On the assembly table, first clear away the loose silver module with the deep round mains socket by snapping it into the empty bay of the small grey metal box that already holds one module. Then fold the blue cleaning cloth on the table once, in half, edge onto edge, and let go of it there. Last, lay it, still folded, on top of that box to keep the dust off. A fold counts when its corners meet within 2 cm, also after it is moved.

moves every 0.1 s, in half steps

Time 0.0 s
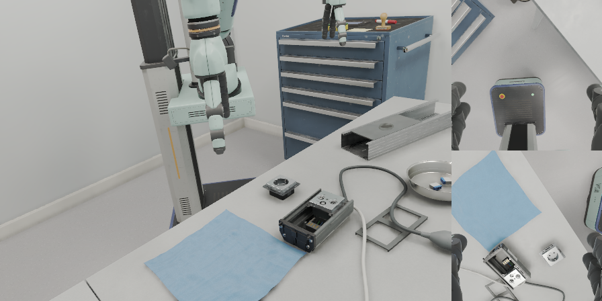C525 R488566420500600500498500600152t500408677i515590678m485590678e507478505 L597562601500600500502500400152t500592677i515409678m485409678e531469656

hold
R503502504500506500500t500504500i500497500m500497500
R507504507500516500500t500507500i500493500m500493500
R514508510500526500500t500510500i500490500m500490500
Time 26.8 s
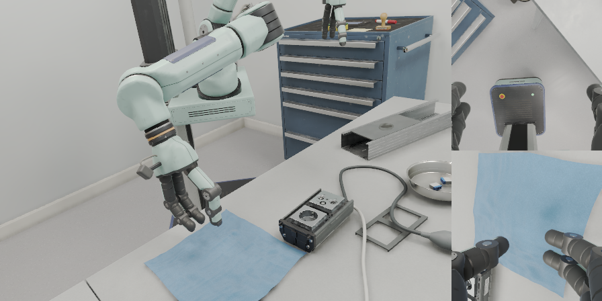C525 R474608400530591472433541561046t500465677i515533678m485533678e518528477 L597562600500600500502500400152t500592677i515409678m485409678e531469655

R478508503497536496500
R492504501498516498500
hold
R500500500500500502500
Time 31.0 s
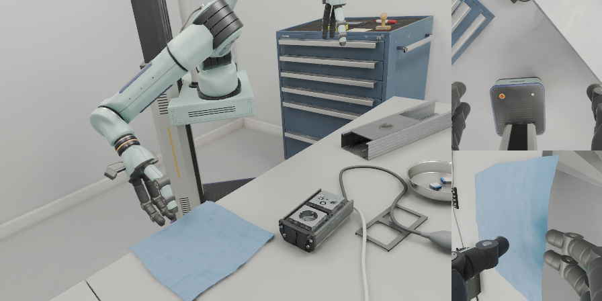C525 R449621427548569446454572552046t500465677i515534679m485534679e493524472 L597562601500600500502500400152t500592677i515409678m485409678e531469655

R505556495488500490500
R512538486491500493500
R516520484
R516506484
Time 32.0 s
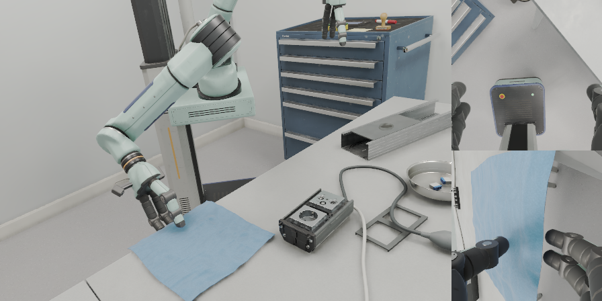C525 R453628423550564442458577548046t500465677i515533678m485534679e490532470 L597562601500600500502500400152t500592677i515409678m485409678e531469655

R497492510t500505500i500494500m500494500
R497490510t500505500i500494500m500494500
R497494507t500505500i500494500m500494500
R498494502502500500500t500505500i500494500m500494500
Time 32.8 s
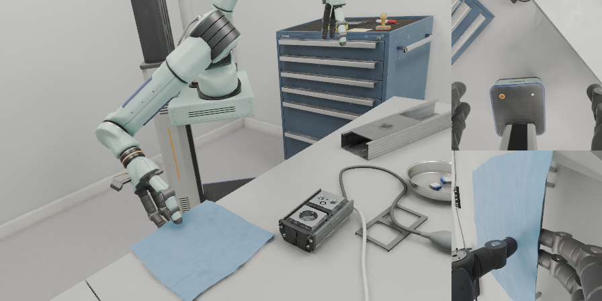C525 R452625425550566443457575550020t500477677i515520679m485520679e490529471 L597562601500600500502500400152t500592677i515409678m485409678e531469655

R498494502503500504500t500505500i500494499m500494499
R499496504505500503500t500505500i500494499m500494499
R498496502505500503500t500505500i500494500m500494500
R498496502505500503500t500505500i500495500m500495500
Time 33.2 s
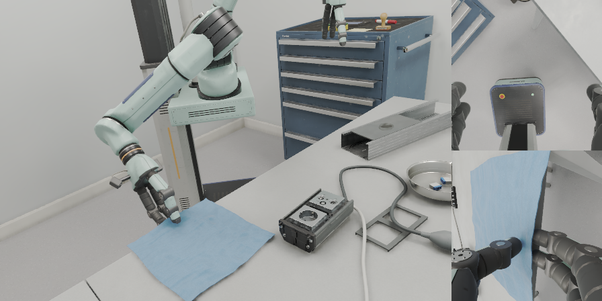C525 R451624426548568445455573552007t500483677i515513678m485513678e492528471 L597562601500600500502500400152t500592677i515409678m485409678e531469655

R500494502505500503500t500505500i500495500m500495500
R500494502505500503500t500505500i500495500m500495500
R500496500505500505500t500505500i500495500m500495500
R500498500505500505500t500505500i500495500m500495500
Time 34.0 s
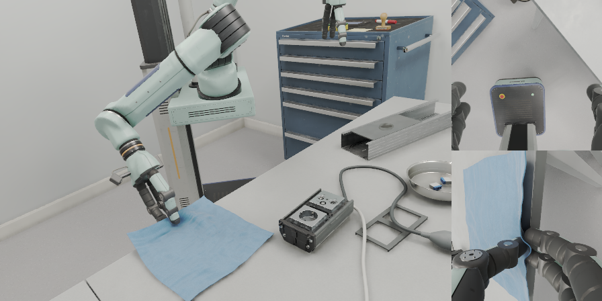C525 R451623426544574450451567556000t500490678i515507680m485506680e497527472 L597562601500600500502500400152t500592677i515409678m485409678e531469655

Rt500512494i500489495m500490495
Rt500514494i500489495m500489495
hold
hold
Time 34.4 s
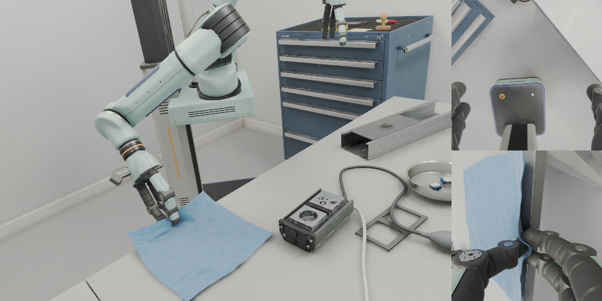C525 R451623426544574450451567556000t500491677i515506679m485505679e497527472 L597562601500600500502500400152t500592677i515409678m485409678e531469655

hold
hold
hold
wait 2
R502498498507500507500
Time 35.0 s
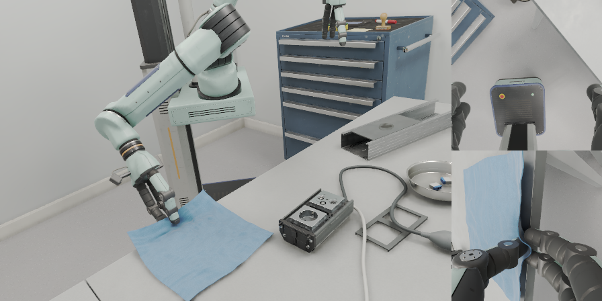C525 R451624426544575450451567556000t500491677i515506679m485505679e497527472 L597562601500600500502500400152t500592677i515409678m485409678e531469655

R503496495514498514500
R507494495523498519500e556510508
R505494495528498524500
R507492493528498526500
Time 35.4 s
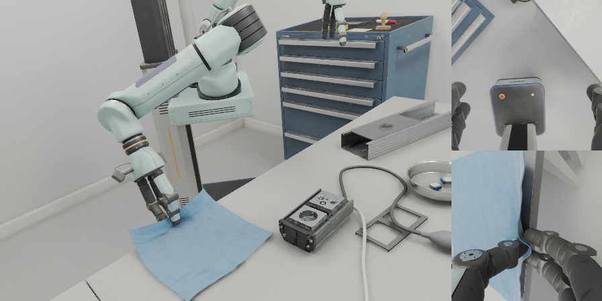C525 R452623425532588464441548565000t500491677i515506679m485505679e507528473 L597562601500600500502500400152t500592677i515409678m485409678e531469656

R509492491528498526500
R509492491530498526500
R509494491530498528500
R510494488528500528500
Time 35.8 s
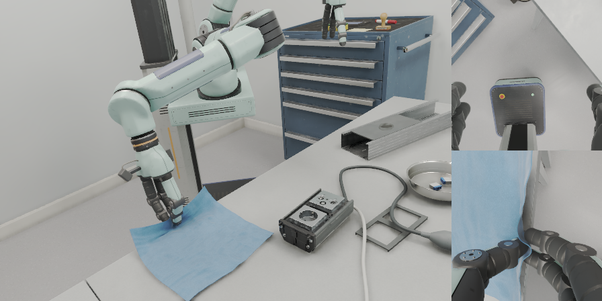C525 R453621424514598485434521572000t500491677i515506679m485505679e518532476 L597562600500600500502500400152t500592677i515409678m485409678e531469655

R512496486528500526500
R512496486528500526500
R514496484528500526500e520548501
R519496481528500526500
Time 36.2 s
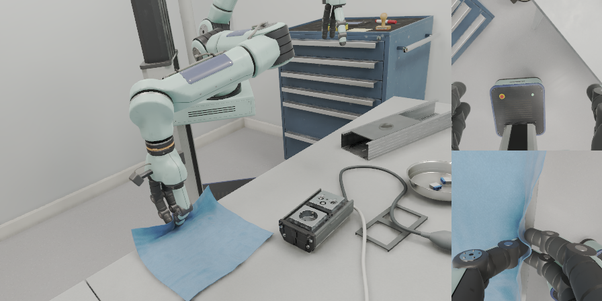C525 R455620422498600502432497574000t500491677i515506679m485505679e524541477 L597562601500600500502500400152t500592677i515409678m485409678e531469655

R523496476528500526500
R526496472523500521500
R524496472516500514500
R521498477509500509500
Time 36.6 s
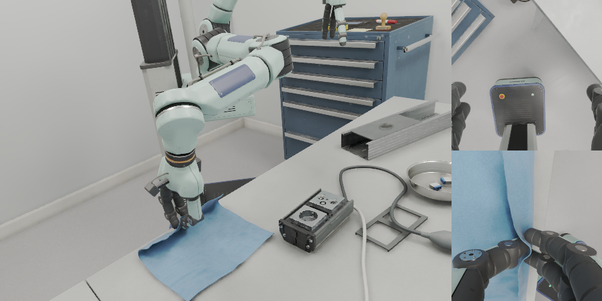C525 R460619416481596520435473571000t500491677i515506679m485505679e523547476 L597562600500600500502500400152t500592677i515409678m485409678e531469655

R516498484505500505500
R511500490502500502500
hold
hold
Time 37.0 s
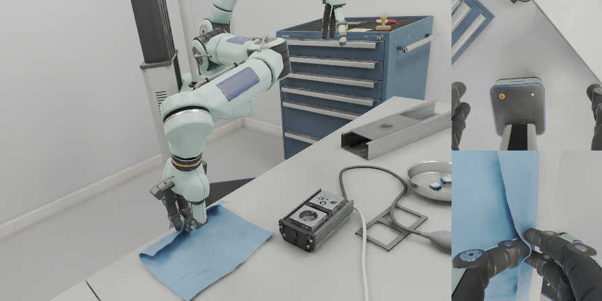C525 R462620414480595522435470570000t500491677i515506679m485505679e522549475 L597562601500600500502500400152t500592677i515409678m485409678e531469655

hold
hold
hold
hold
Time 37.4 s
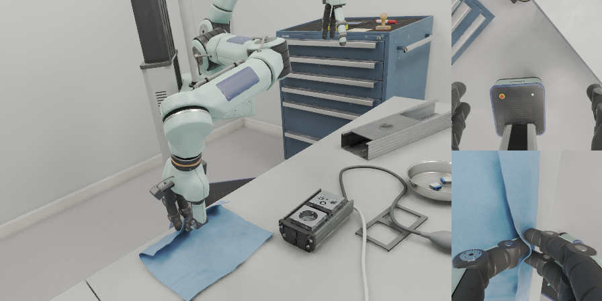C525 R462620414480596521435471570000t500491677i515506679m485505679e522549475 L597562601500600500502500400152t500592677i515409678m485409678e531469655

hold
hold
R510498488497500496500
R523496476495500495500
R533496465493500493500
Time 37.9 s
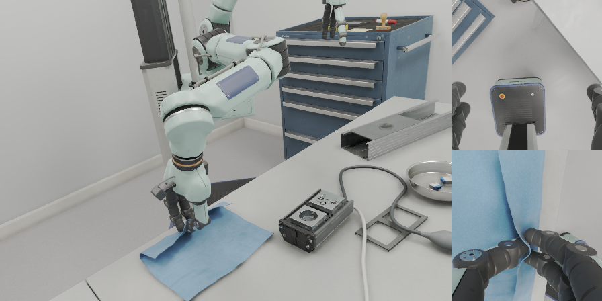C525 R464619412482596520435473571000t500491677i515506679m485505679e521548475 L597562601500600500502500400152t500592677i515409678m485409678e531469655

R542498457491500491500
R544498453488500490500
R542496453488500490500
R536498458489500492500
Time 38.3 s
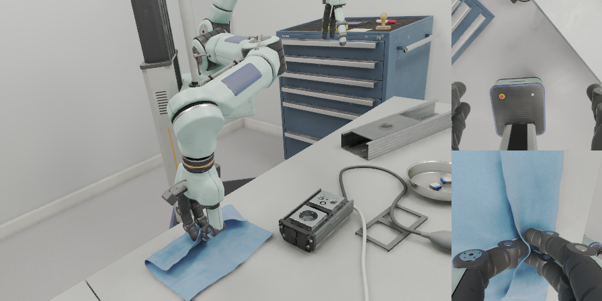C525 R472619404487598514433481572000t500491677i515506679m485505679e518547474 L597562601500600500502500400152t500592677i515409678m485409678e531469655

R535500463491500491500
R535502465491500491500e489508496
R534500467491500491500
R528502472491500493500
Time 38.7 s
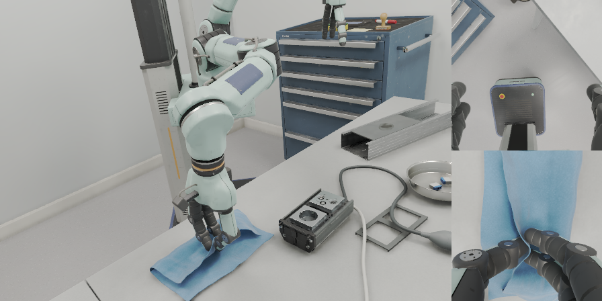C525 R481619395494600507432490573000t500491677i515506679m485505679e516548473 L597562601500600500502500400152t500592677i515409678m485409678e531470656

R521498477493500495500
R510500486495500497500
R503500495
hold
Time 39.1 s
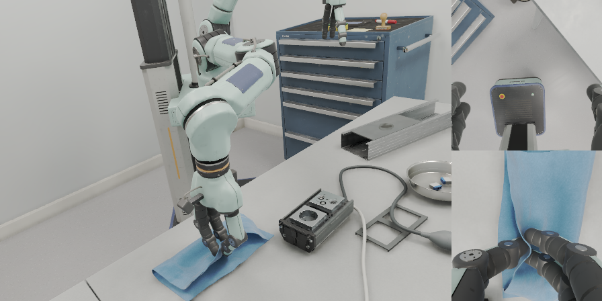C525 R484619391496600504432494573000t500491677i515506679m485505679e515548473 L597562600500600500502500400152t500592677i515409678m485409678e531470656

hold
hold
hold
R504500499t500510495i500491496m500492496
R506500497t500498498i500503498m500504499
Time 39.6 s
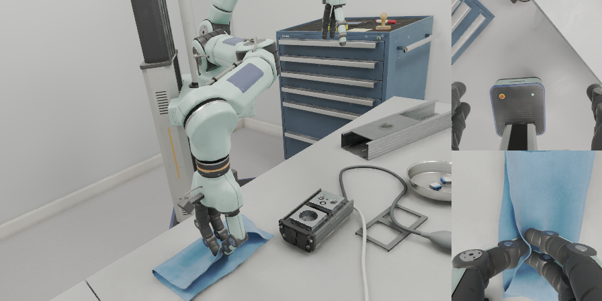C525 R484619391496600504432495573000t500491677i515506679m485505679e515548473 L597562601500600500502500400152t500592677i515409678m485409678e531470656

R508500497t500484499i500518499m500518499
R505498495t500478500i500523500m500523500
R505496495t500480500i500521500m500522500
R505494493t500490500m500512500
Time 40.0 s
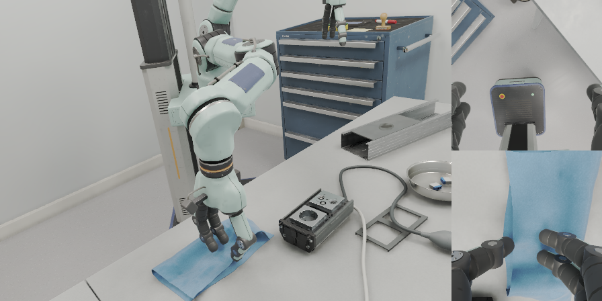C525 R485619390496600504432495573034t500470677i515527678m485527678e514548473 L597562601500600500502500400152t500592677i515409678m485409678e531470656

R507492493i500504500
R507488493
R507480493
R505470493
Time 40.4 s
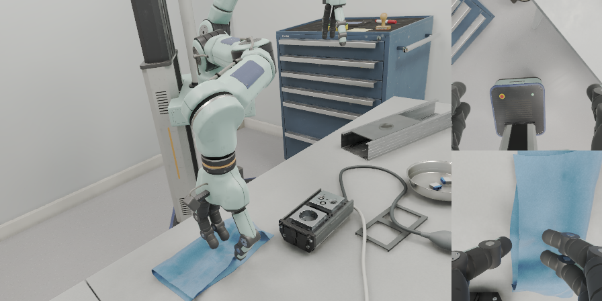C525 R487616388496600504432495573038t500469677i515529678m485530678e512547472 L597562600500600500502500400152t500592677i515409678m485409678e531470656

R504468497
R502470502500496500500
R503478510500478498500
R504486516500456498500
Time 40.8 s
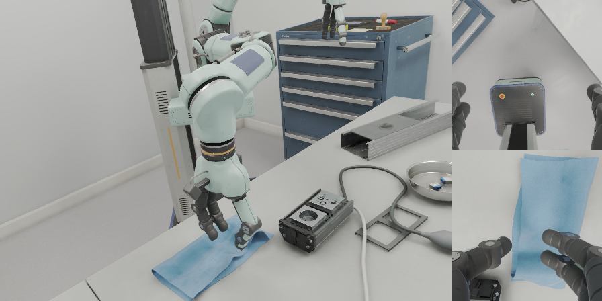C525 R488610389497600503425496566038t500469677i515529678m485530678e513543473 L597562600500600500502500400152t500592677i515409678m485409678e531470655

R505494521500442498500e538482513
R505496523500436498500
R503500524500434498500
R503500524500432498500
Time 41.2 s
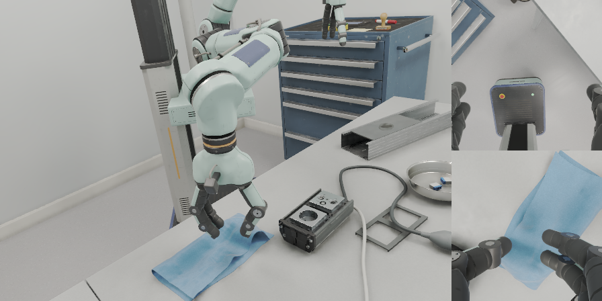C525 R488610394497600501403497525038t500469677i515529678m485530678e521538476 L597562601500600500502500400152t500592677i515409678m485409678e531469655

R506500525502432498500
R506500525502432500500e523470517
R506500525500434500500e523470517
R506500525500434498500e516466516
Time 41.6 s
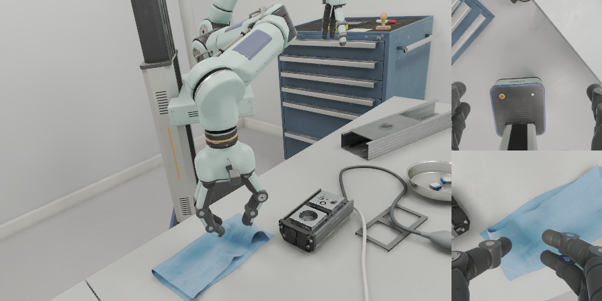C525 R490610399498600500403498476038t500469677i515529678m485530678e526531480 L597562600500600500502500400152t500592677i515409678m485409678e531469655

R505498523500434498500e510462515
R503498524500434498500e506462513
R503500522500444498500e503470510
R502500516502456500500
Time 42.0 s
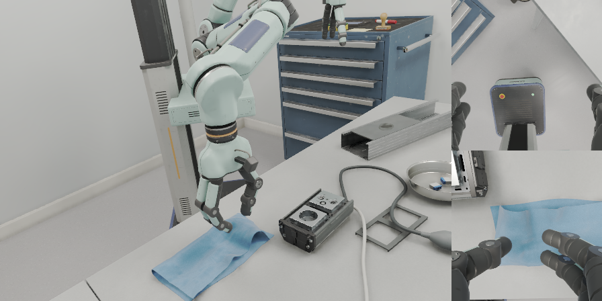C525 R491610404500600500422500438038t500469677i515529678m485530678e527523483 L597562601500600500502500400152t500592677i515409678m485409678e531469655

R503500510502476500500
R501498504500492500500
hold
R500500500
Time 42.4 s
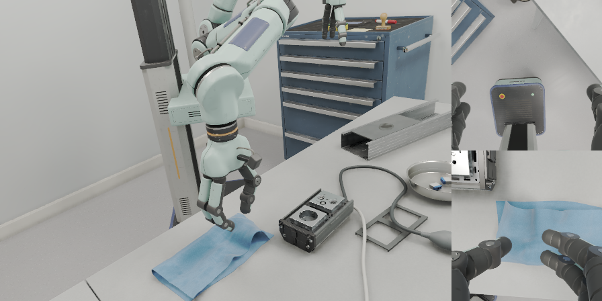C525 R491610405500600500427500432038t500469677i515529678m485530678e528522484 L597562601500600500502500400152t500592677i515409678m485409678e531469655

hold
R506502501504500497500
R519502505511500494500
R534506509521498491500
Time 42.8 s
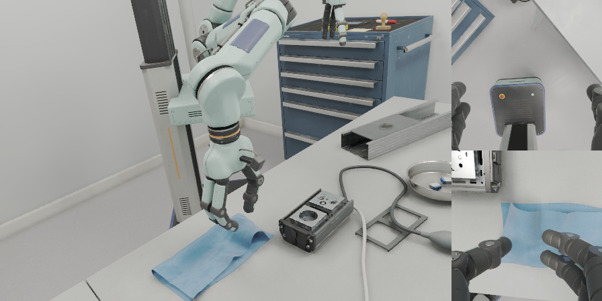C525 R494611405503600505427505432038t500469677i515529678m485530678e526522483 L597562601500600500502500400152t500592677i515409678m485409678e531469655

R546508513529498490500
R546512513529498488500
R540516512527500488500
R530522512519500491500
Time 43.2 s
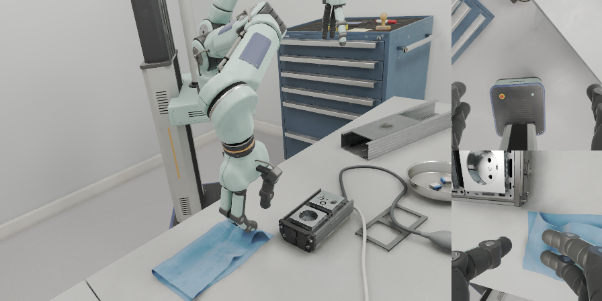C525 R502613408509597523428522434038t500469677i515529678m485530678e519529477 L597562601500600500502500400152t500592677i515409678m485409678e531469656

R517526508
R509524507
R505520503
R504516501
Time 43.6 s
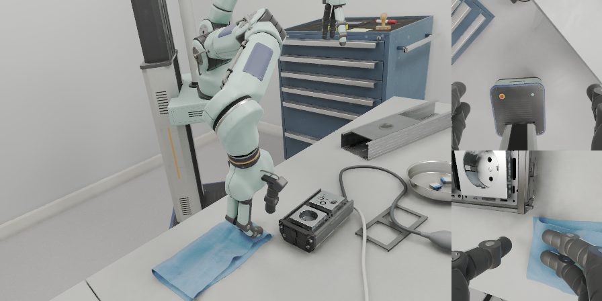C525 R505618410511596526429526435038t500469677i515529678m485530678e518533476 L597562601500600500502500400152t500592677i515409678m485409678e531469655

R504514501
R505510505
R505504507
R507500509
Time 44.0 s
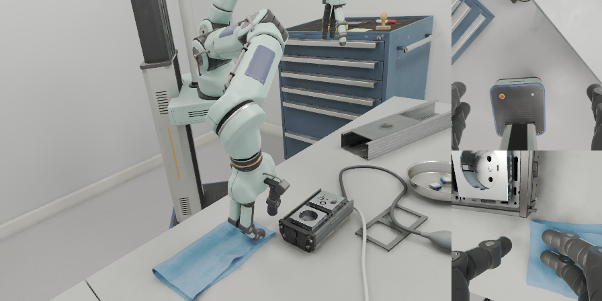C525 R506620411511596526429526435038t500469677i515529678m485530678e519533476 L597562601500600500502500400152t500592677i515409678m485409678e531469655

R509498509
R507498507
hold
R500500500
hold
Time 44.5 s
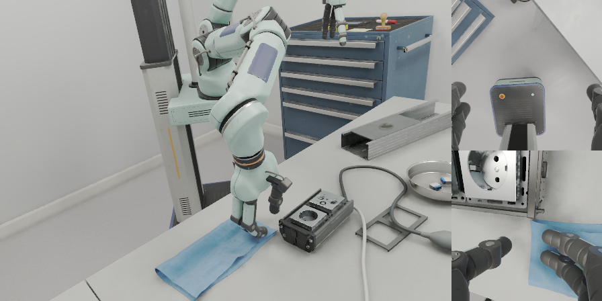C525 R507620412511596526429526435038t500469677i515529678m485530678e521532477 L597562601500600500502500400152t500592677i515409678m485409678e531469655

hold
R500490500
R500480500
R498470498
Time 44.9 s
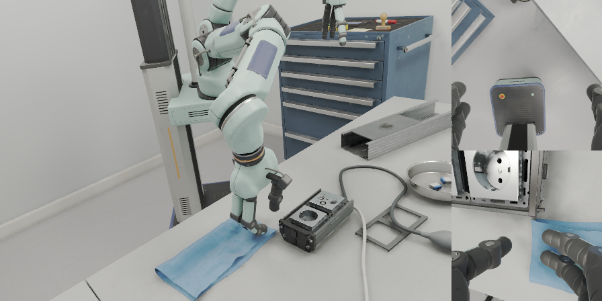C525 R507618412511596526429526435038t500469677i515529678m485530678e521531477 L597562601500600500502500400152t500592677i515409678m485409678e531469655

R492468497498500500500e498486502
R477474493491500505500e512480510
R464482487479500509500e527470520
R453486485473502512500e534466525
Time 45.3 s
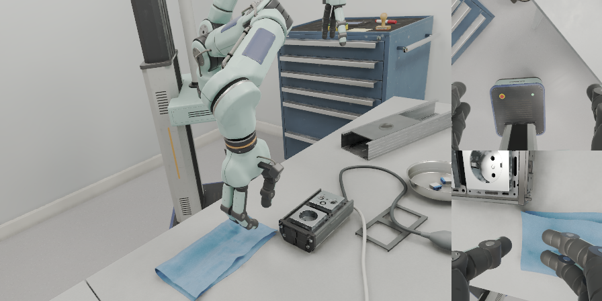C525 R501613409507598516428516433038t500469677i515529678m485530678e523527480 L597562600500600500502500400152t500592677i515409678m485409678e531469655

R449490483471502512500e534474523
R455494484475502510500e527480520
R466496489481502509500
R481496493489500506500
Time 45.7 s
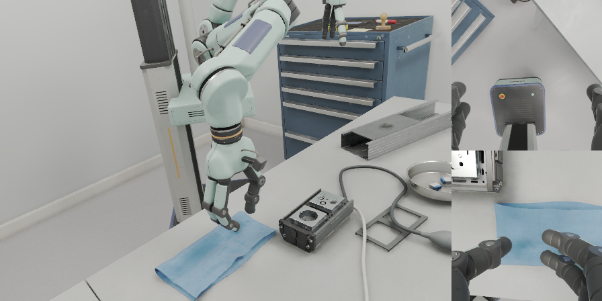C525 R493612406501600502426502432038t500469677i515529678m485530678e528522484 L597562600500600500502500400152t500592677i515409678m485409678e531469655

R492498497
hold
hold
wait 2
R500516502
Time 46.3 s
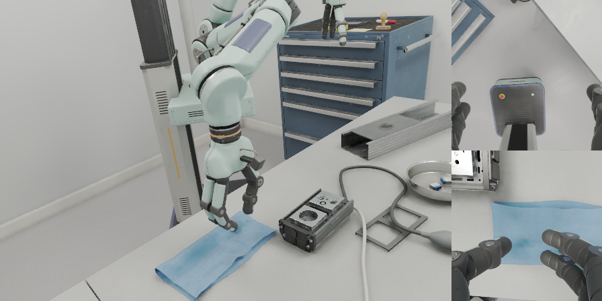C525 R492611406500600500427500432038t500469677i515529678m485530678e529522484 L597562601500600500502500400152t500592677i515409678m485409678e531469655

R501532504
R501540504
R498536502
R498532502
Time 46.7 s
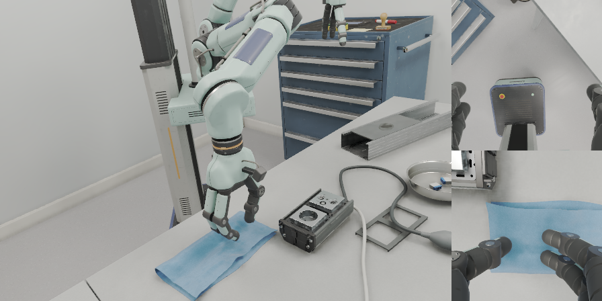C525 R492619406500600500427500432038t500469677i515529678m485530678e530525483 L597562601500600500502500400152t500592677i515409678m485409678e531469655

R500528500
R500520500
R498514500
hold
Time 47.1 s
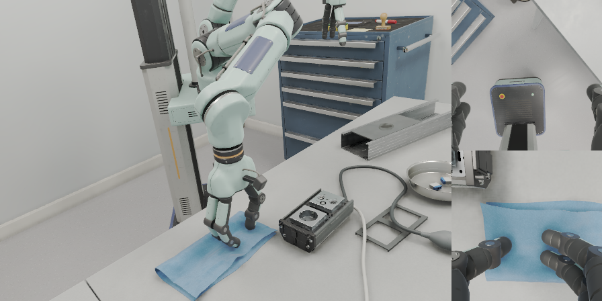C525 R492623406500600500427500432038t500469676i515529678m485530678e530527483 L597562601500600500502500400152t500592677i515409678m485409678e531469655

R500508502502500500500i500501500
hold
Rt500501500m500500501
hold
Rt500503500i500497500m500497500
Rt500505500i500496500m500495500
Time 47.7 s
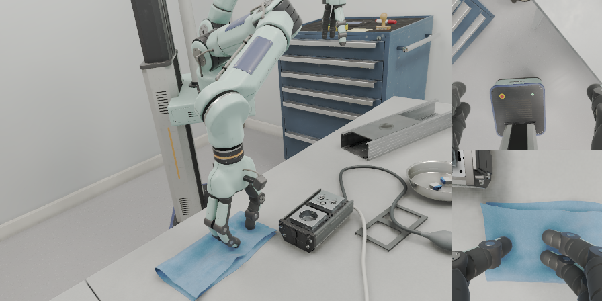C525 R492623406500600500427500432037t500469676i515529678m485529678e529528483 L597562601500600500502500400152t500592677i515409678m485409678e531469655

hold
Rt500504500i500496500m500496500
R500508500t500504500i500496500m500496500
Rt500504500m500496500
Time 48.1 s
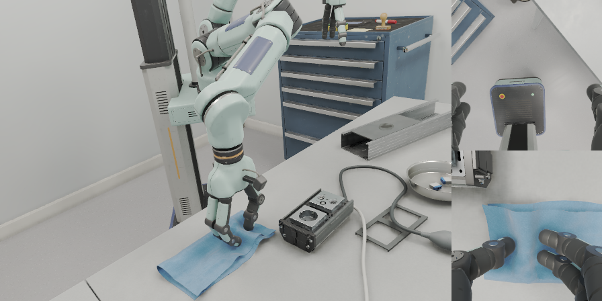C525 R492623406500600500427500432028t500474676i515524677m485525678e529528482 L597562601500600500502500400152t500592677i515409678m485409678e531469655

Rt500504500i500496500m500496500
Rt500504501i500496501m500496501
Rt500504501m500496501
Rt500504500i500496500m500496500
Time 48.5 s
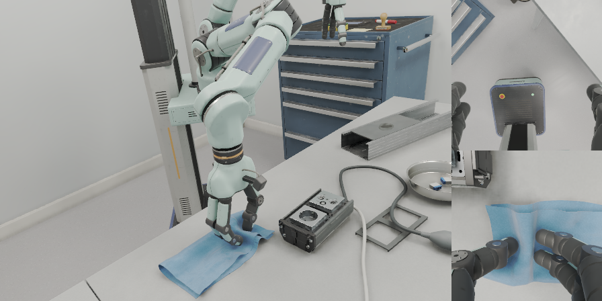C525 R492623406500600500427501432021t500477677i515521678m485521678e529528482 L597562601500600500502500400152t500592677i515409678m485409678e531469655

Rt500506500i500495500m500495500
Rt500506500i500495500m500495500
Ri500496500m500495500
Rt500505500i500495500m500495500
